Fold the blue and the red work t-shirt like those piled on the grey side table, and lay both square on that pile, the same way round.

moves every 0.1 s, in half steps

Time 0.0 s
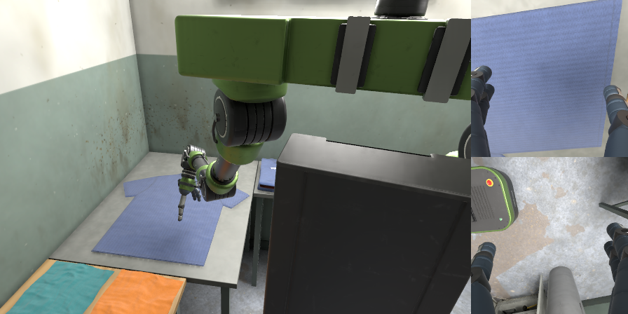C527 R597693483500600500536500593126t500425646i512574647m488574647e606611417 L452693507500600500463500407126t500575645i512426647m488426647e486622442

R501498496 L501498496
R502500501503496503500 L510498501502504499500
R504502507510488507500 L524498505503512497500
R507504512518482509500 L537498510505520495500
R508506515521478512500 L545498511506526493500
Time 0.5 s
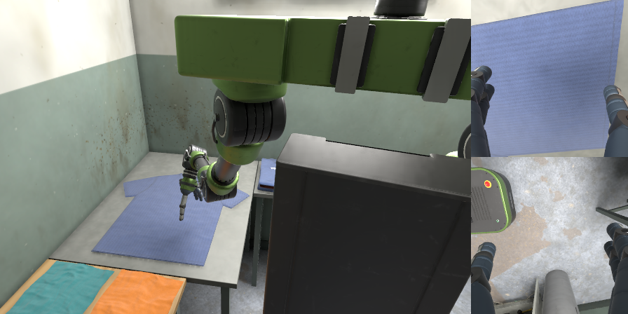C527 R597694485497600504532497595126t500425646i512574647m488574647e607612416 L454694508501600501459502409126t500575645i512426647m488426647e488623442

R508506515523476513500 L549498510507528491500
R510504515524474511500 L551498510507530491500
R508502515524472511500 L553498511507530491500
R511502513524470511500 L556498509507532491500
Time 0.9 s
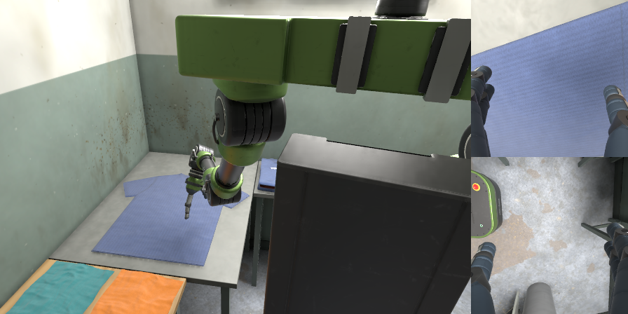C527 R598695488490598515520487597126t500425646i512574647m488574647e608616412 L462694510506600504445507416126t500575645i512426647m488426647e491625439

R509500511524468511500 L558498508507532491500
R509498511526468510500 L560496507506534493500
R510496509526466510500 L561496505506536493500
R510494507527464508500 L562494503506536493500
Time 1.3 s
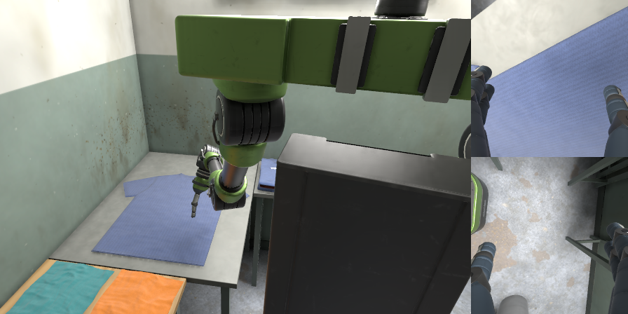C527 R599695491481595526504474597126t500425646i512574647m488574647e609620408 L471694512511599505432511428126t500575645i512426647m488426647e495627437

R513494504525462507500 L562494501507538491500
R512492501526462505500 L563494499507538491500
R513492497526460505500 L563492497506540493500
R512490495526460503500 L566492496506540493500
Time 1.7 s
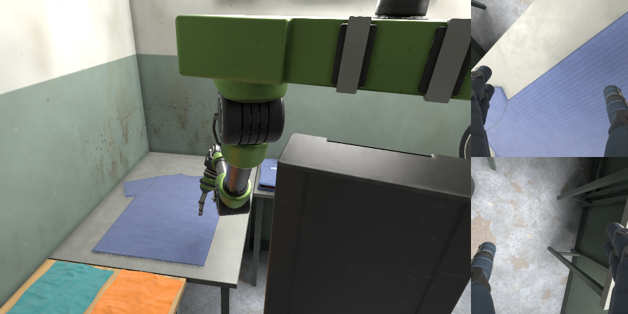C527 R601694492472590534485461591126t500425646i512574647m488574647e611623403 L481693512516598506419517444126t500575645i512426647m488426647e499630433

R515488490526458503500 L564490493505540495500
R516486488525456501500 L565488489505542495500
R517486484525456499500 L564488487505542495500
R516486480523454498500 L565488485505544495500
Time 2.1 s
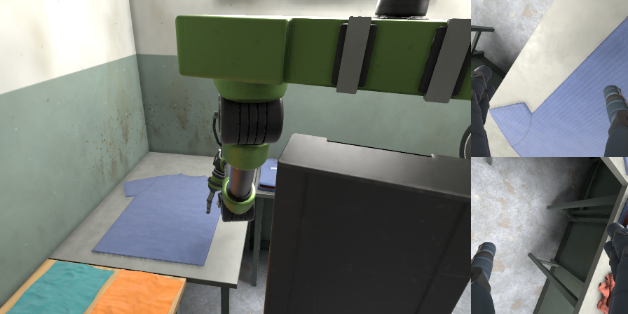C527 R603692491462585538466449579126t500425646i512574647m488574647e612627397 L491691511520598504409520464126t500575645i512426647m488426647e502632428

R517486476524454496500 L563488484505544495500
R520484472523454494500 L561486482505544497500
R521484471521454491500 L562486480505544497500
R522484467519454491500 L560484479505544497500
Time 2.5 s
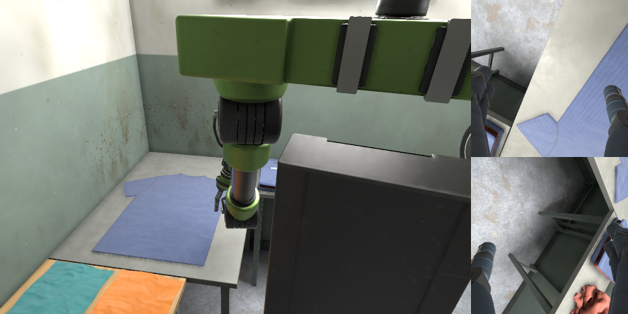C527 R605690487455581538446442561126t500425646i512574647m488574647e612631391 L500690509522597502404523487126t500575645i512426647m488426647e505635423

R523484463520452489500 L558484477504544499500
R525484461518452488500 L557484476504544499500
R528484458516452486500 L554484472504546501500
R530484454515454485500 L552482471504546501500
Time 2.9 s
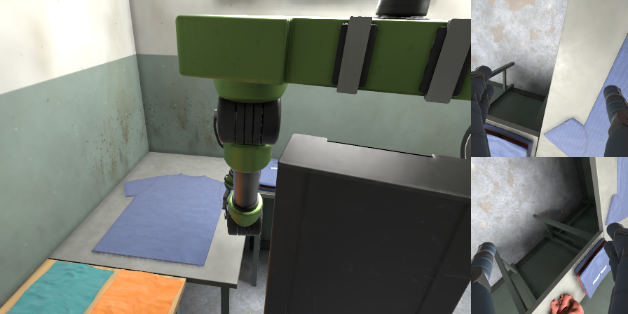C527 R609687482451581533430441540126t500425646i512574647m488574647e613634384 L509688505523597498403523510126t500575645i512426647m488426647e508636418

R532484453515454483500 L550482470506544502500
R533484451514454481500 L548480470506544502500
R534484452512454480500 L546480469506544502500
R535484450510454478500 L544478469505544504500
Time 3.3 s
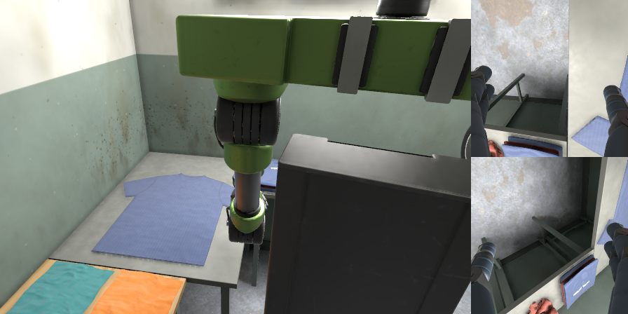C527 R614685474451583527417446516126t500425646i512574647m488574647e613637377 L517685501521598496408521534126t500575645i512426647m488426647e509638412

R536484448508456477500 L540480468505542504500
R537482448508456477500 L538478469505542505500
R540482447507458477500 L536480469505540505500
R540482447505460474500 L533478470505540505500
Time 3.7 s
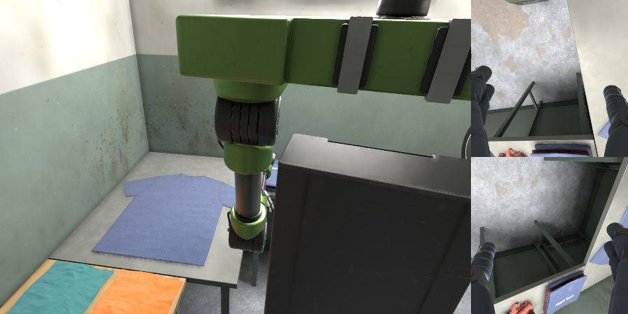C527 R619683466456588519410456493126t500425646i512574647m488574647e612639370 L523682496517598494418518555126t500575645i512426647m488426647e509639407

R540480445503460474500 L531478469505540505500
R542480445503462474500 L530476469507538506500
R542478447501462473500 L527476470507538506500
R544478448501464473500 L525478470507536506500
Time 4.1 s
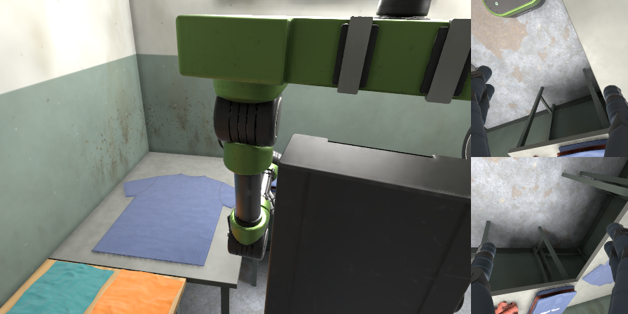C527 R626680458465593513409469473126t500425646i512574647m488574647e612640363 L527678491512599494431513571126t500575645i512426647m488426647e509640401

R543478450499466473500 L525478472507536506500
R543478450499468473500 L523478471506534508500
R543476452497470472500 L520476472506534508500
R543474452497470472500 L518476474506532508500
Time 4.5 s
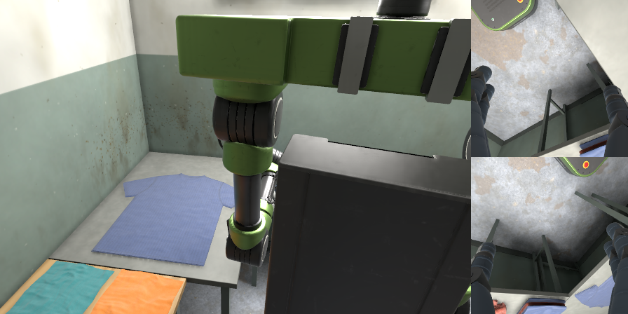C527 R633677450477597507412483457126t500425646i512574647m488574647e610641357 L531675487507600495445508583126t500575645i512426647m488426647e508641397

R540472453497472472500 L515476475506530508500
R540472455497474474500 L515478475506528508500
R540472455495476474500 L515478477506528508500
R537472456494476476500 L513478477507528506500
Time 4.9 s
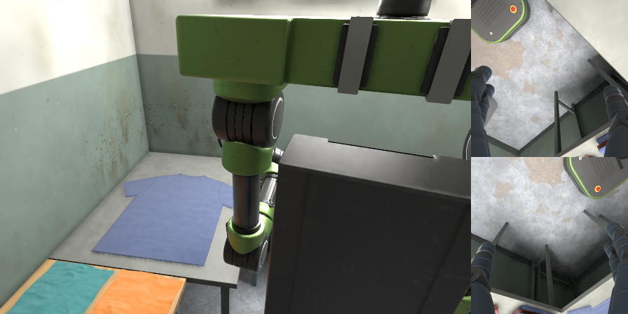C527 R640672443491600503417494444126t500425646i512574647m488574647e609641352 L533672484502600498459503591126t500575645i512426647m488426647e507641393

R531476465495482480500 L511482482505522505500
R519484476497488487500 L506488487
hold
hold
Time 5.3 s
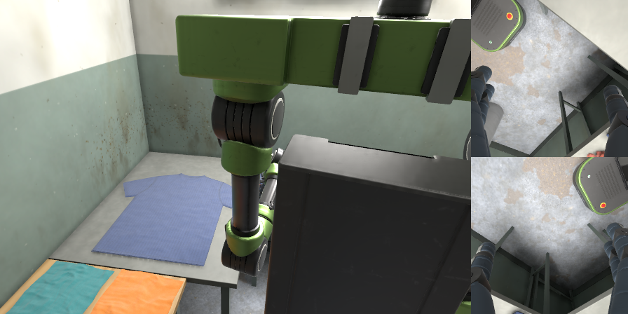C527 R644670439499600500422500438126t500425646i512574647m488574647e608641349 L534670482500600500468500595126t500575645i512426647m488426647e506641391

hold
hold
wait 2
L499498496
R497498495
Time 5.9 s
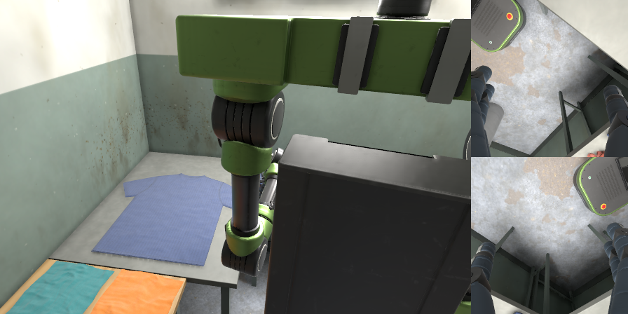C527 R644669439500600500422500438126t500425646i512574647m488574647e608641349 L534669482500600500468500595126t500575645i512426647m488426647e506641390

hold
hold
hold
hold
B501499502
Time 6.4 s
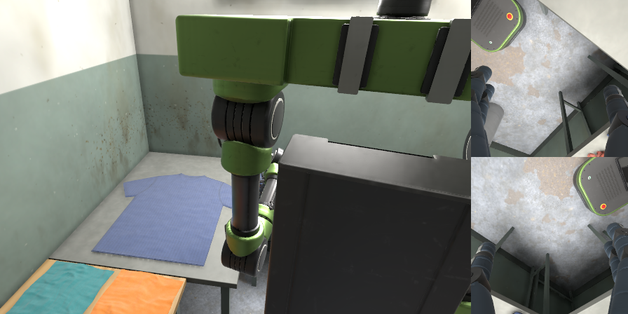C527 R644669438500600500422500438126t500425646i512574647m488574647e608641348 L534669481500600500468500595126t500575645i512426647m488426647e506641390

L499498498 B503497506
B507493512
B510489519
B514486525
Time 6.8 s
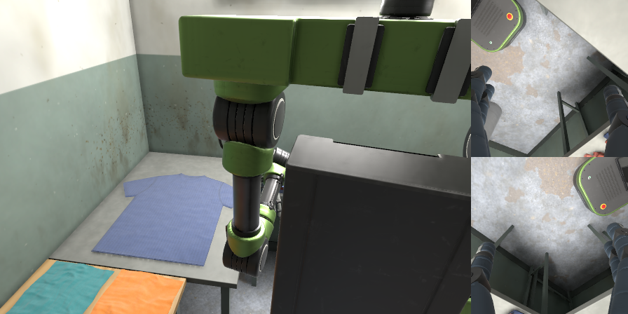C527 R643669443500600500424500435126t500425646i512574647m488574647e612641352 L533669482500600500465500594126t500575645i512426647m488426647e508641390

B517483531
B521480537
B524477543
B527474548
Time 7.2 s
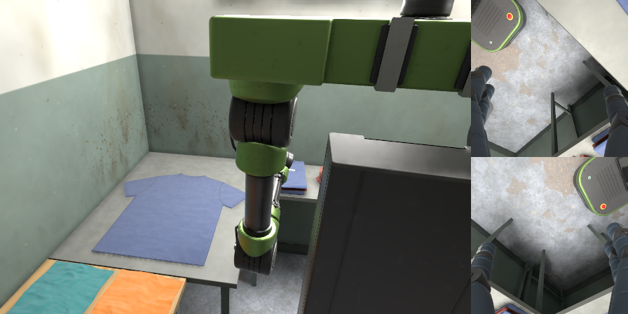C527 R644669457500600500431500427126t500425646i512574647m488574647e622641363 L530669485500600500455500589126t500575645i512426647m488426647e515641391

B530471554
B533469559
B535467563
R502500501 B538465567
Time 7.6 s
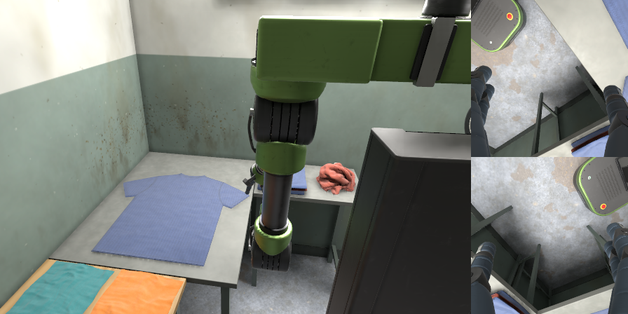C527 R641669480500600500445500417126t500425646i512574647m488574647e635641384 L524669488500600500441500580126t500575645i512426647m488426647e525641393

B540462571
B543461575
B544460578
B546458581
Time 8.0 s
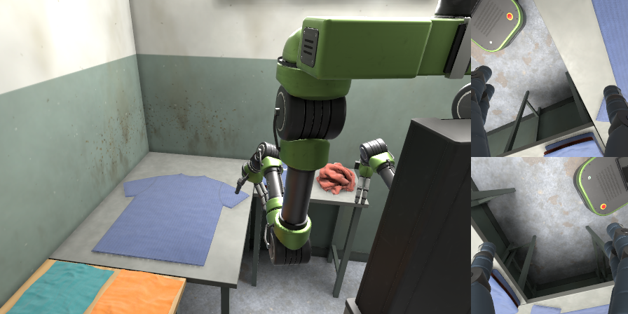C527 R632669509500600500464500407126t500425646i512574647m488574647e647641413 L516669490500600500424500566126t500575645i512426647m488426647e538641398

R498500499 B547457583
B549456585
B550456586
B550455587
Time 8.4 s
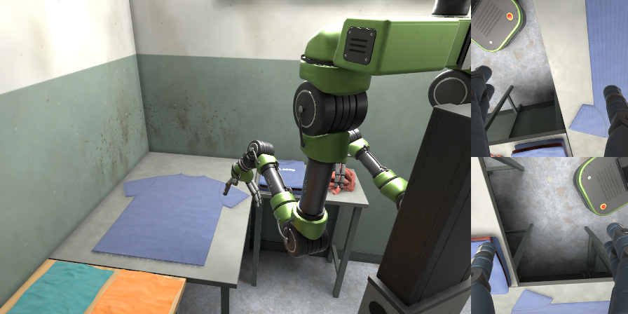C527 R615669538500600500488500401126t500425646i512574647m488574647e652641449 L507669491500600500411500545126t500575645i512426647m488426647e550641407

B550455588
B550455588
B550455587
B549455586
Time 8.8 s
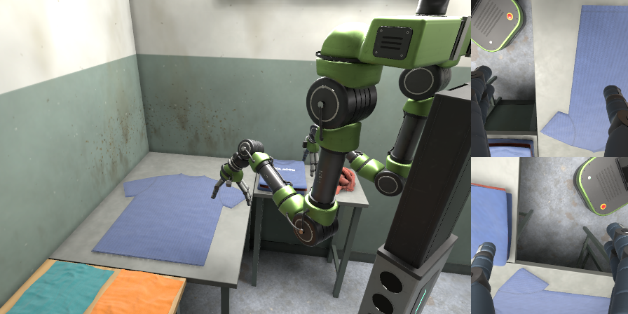C527 R589670562500600500514500401126t500425646i512574647m488574647e648641486 L496669490500600500402500520126t500575645i512426647m488426647e560641419

B548456585
B548457583
B546458581
B544460578
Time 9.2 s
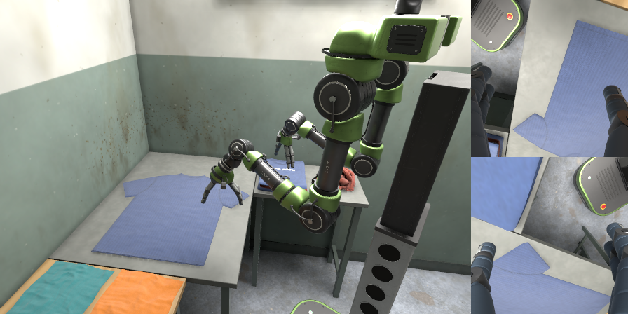C527 R560670579500600500538500408126t500425646i512574647m488574647e636641520 L488669486500600500400500496126t500575645i512426647m488426647e567641433

B542461575
B541463571
B538465567
B535467563
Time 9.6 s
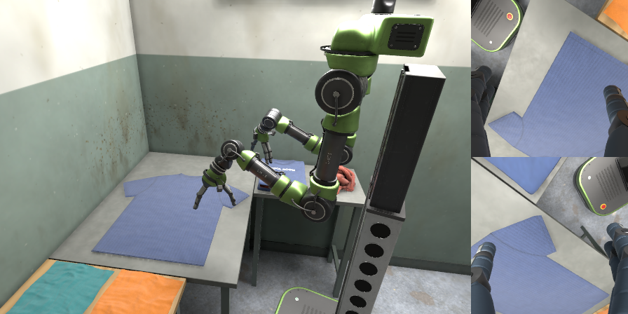C527 R531670587500600500557500418126t500425646i512574647m488574647e619641545 L481669481500600500403500475126t500575645i512426647m488426647e570641446

B532469558
B530471553
B527474548
B524477543
